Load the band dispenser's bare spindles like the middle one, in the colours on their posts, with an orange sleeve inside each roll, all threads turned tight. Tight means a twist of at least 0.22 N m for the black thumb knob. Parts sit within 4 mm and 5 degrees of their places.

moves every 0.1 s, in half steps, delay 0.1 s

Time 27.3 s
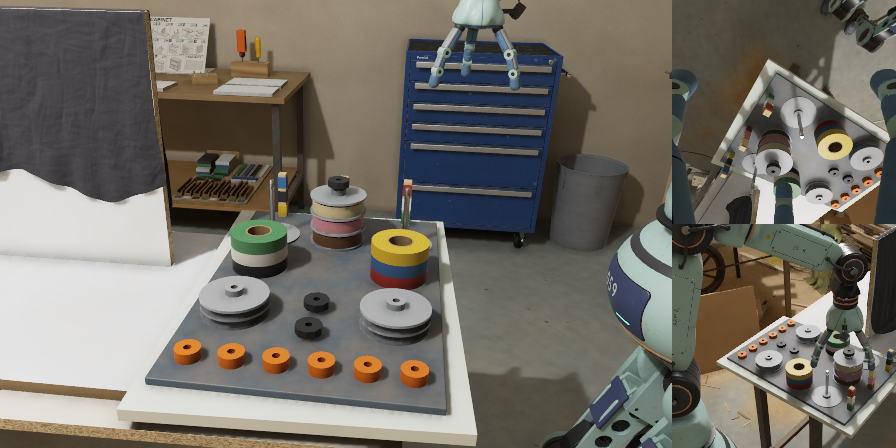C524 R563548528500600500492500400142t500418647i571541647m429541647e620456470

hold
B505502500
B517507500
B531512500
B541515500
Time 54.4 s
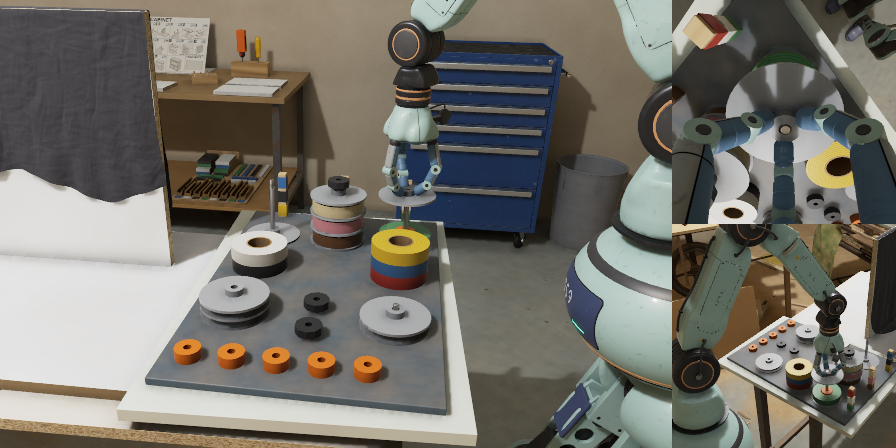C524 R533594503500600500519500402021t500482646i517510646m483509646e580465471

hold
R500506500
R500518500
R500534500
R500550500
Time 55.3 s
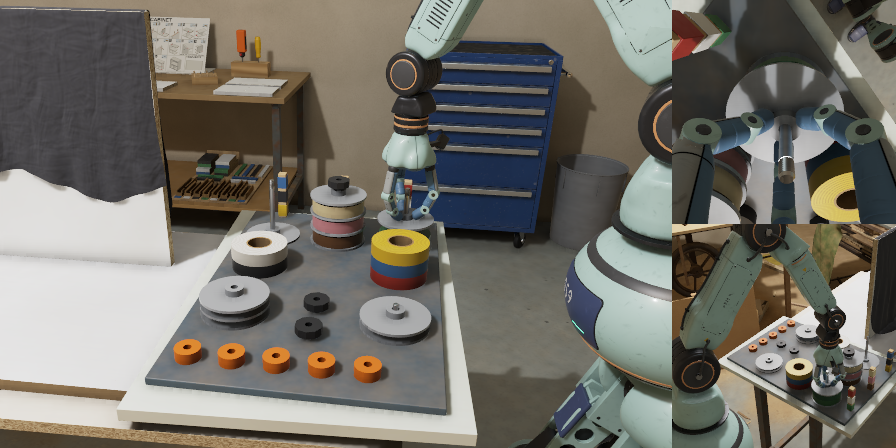C524 R533608503500600500519500402021t500482646i517510646m483509646e571472477

R500512500t500503499i497498499m503498499
Rt500499500i501501500m499501500
Rt500497500i502502500m497502500
R500500500t500495500i504502500m496502500
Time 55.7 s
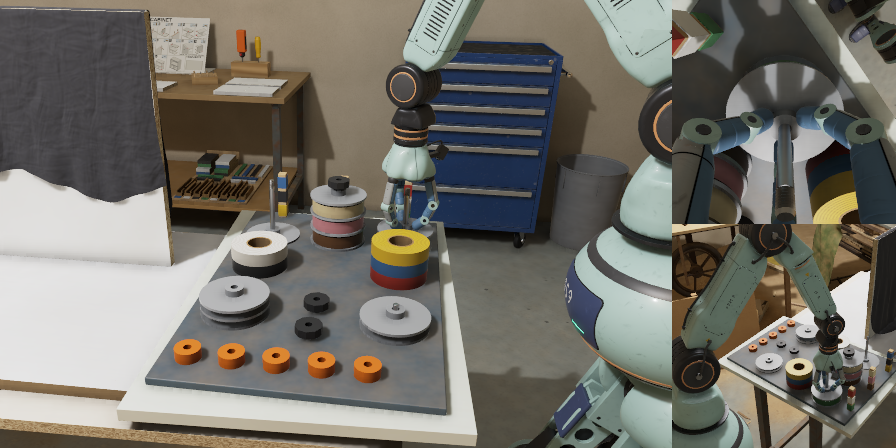C524 R533610503500600500519500402024t500481646i519510647m482510647e570473477

Rt500493500i505503500m495503500
Ri503502500
Rt500497500
R500498500t500496500i503502500m496502500
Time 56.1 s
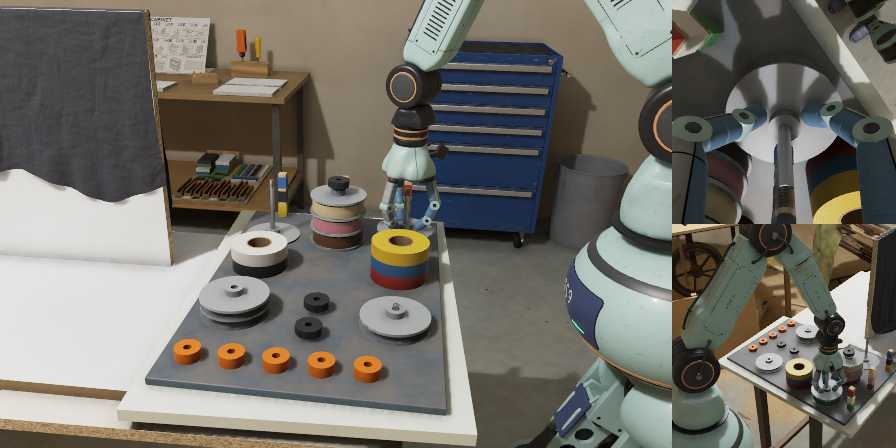C524 R533610503500600500519500402036t500474646i523513647m478513647e570473477

R500488500m497502500
R500472500
R500448500
R500424500
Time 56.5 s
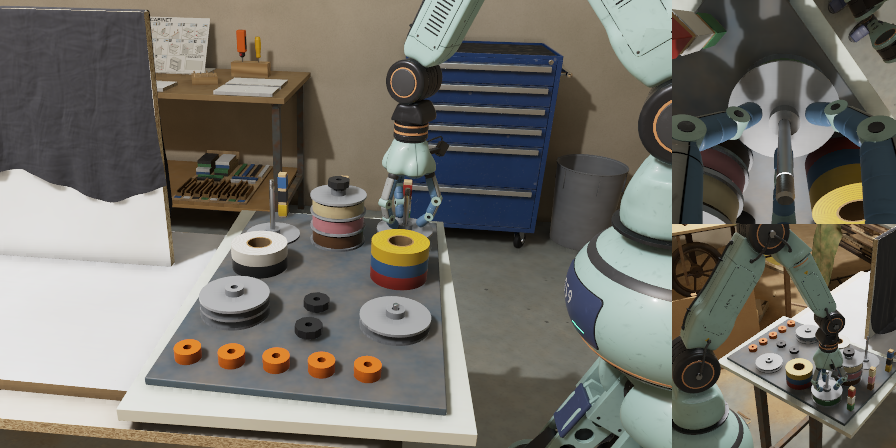C524 R533604503500600500519500402042t500471646i525515647m475514647e573469475

R499408496
R498408488
R491432461
R483462432
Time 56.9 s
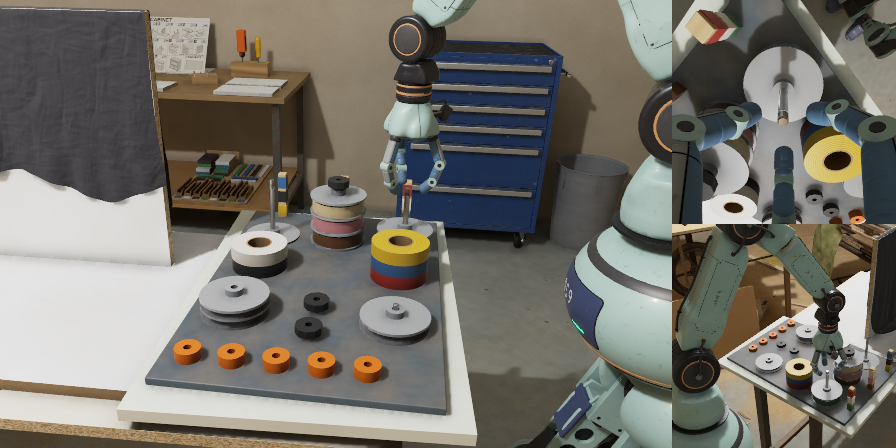C524 R532587501499600500519500402043t500470646i526515647m474515647e585462467

R479492406
R477514388
R474526380
R475530382
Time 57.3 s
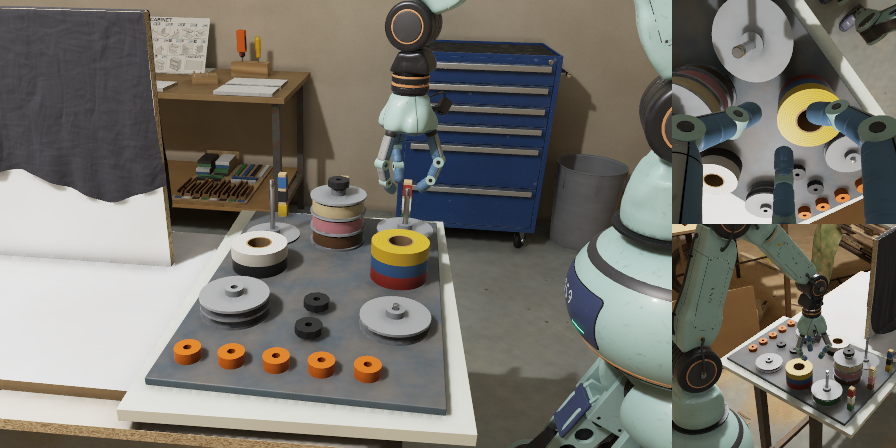C524 R527586479500600501519501402043t500470646i525515647m474515647e584461459

R474532380
R472532381
R473532383
R475532382
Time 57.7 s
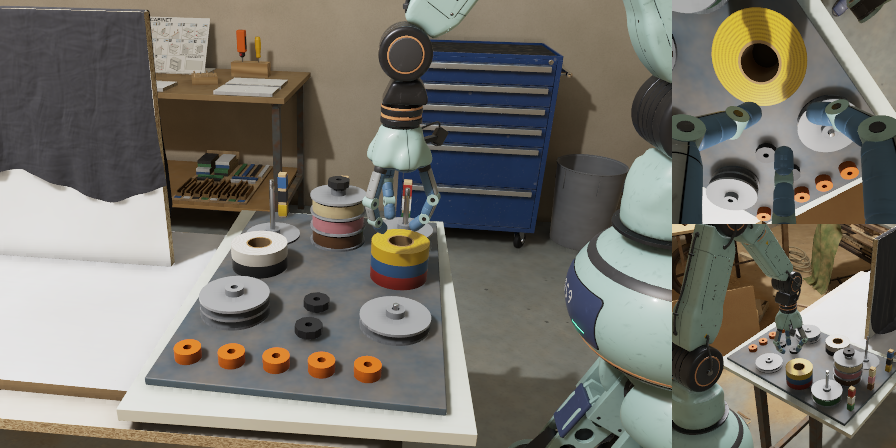C524 R522592454500600501519501402043t500470646i525515647m474515647e577464451

R474534380
R472534381
R472532381
R473532383
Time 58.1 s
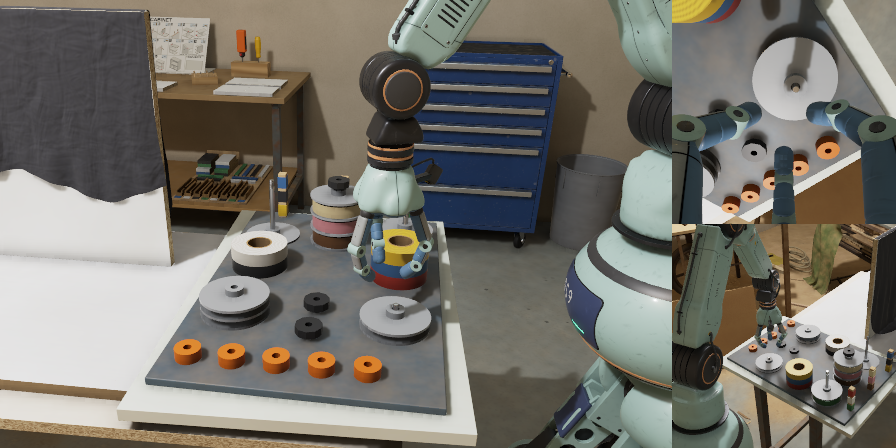C524 R516599428500600501519501402043t500470646i525515647m474515647e568470440

R477530396
R482528415
R488526445
R492524471
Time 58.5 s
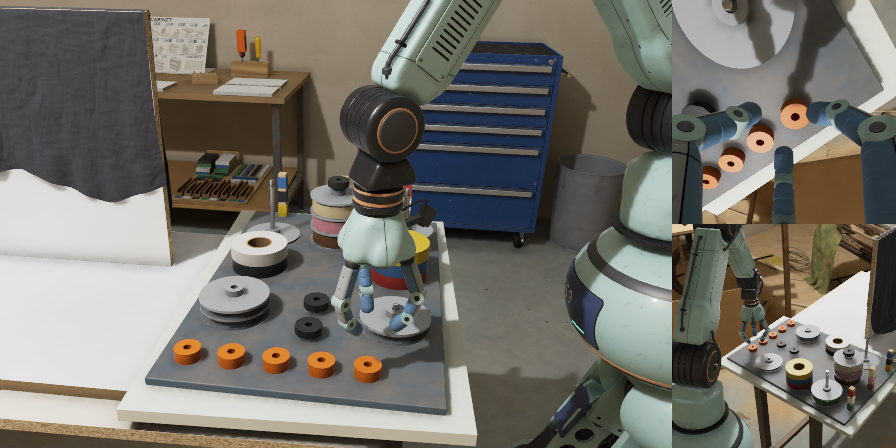C524 R512605408500600500519500402043t500470646i525515647m474515647e562477431

R496514489
hold
hold
hold
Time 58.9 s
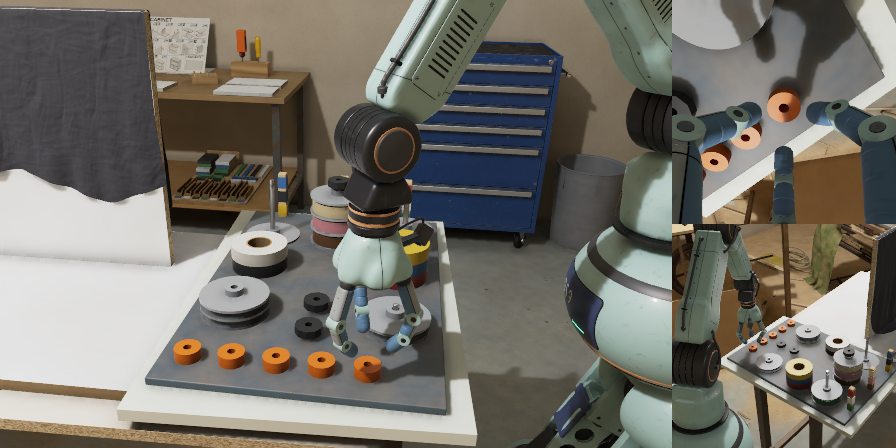C524 R511608405500600500519500402043t500470646i525515647m474515647e561478430

R500510500
R501522502
R501536502
R501544502t500505500i496497500m505498500
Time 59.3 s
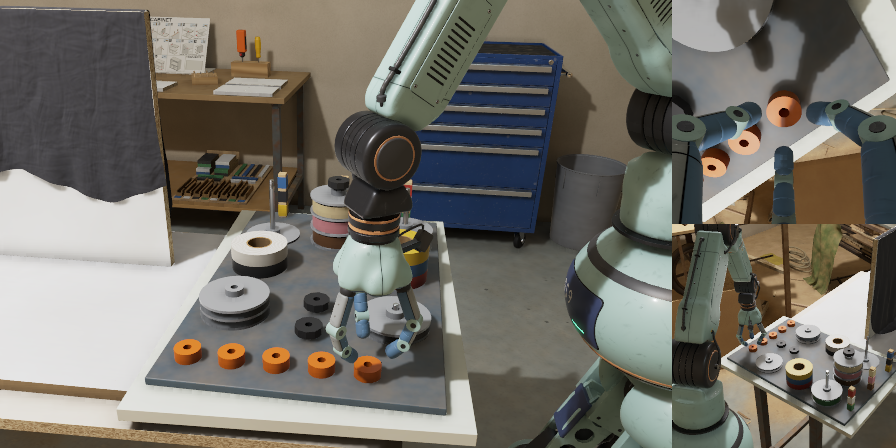C524 R511613406500600500519500402043t500471646i525515647m474515647e559480429

R500538500
R500526500t500505500i496497500m505497500
R500512500t500505500i495498500m504497500
Rt500505500i495498500m504497500
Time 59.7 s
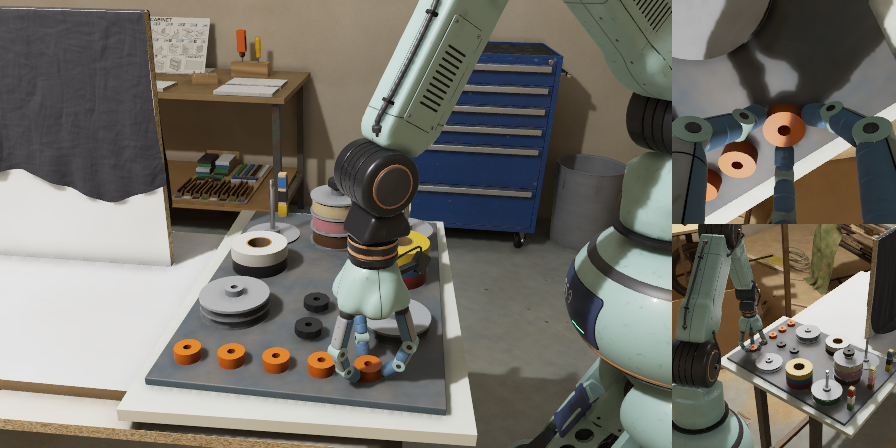C524 R511618406500600500519500402031t500477647i521512647m479512647e555484428

Rt500501500i499500500m501499500
R500502500t500504498i494496497m507496497
R500500500t500508496i489493494m512493494
R501486502t500511495i486491493m515492492
R501472510m514492493
